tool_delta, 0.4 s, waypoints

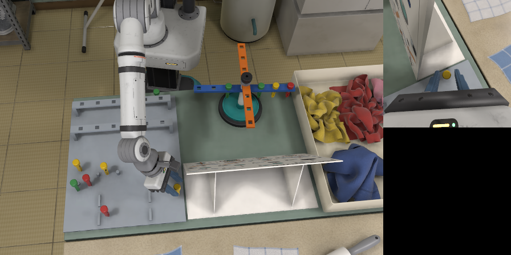R -37 1125 443, 49 87 -12, -25 0 -97, 37. Camera 1208, 1 87 50, 100 -1 0

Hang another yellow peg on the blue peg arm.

R500500500500500500463
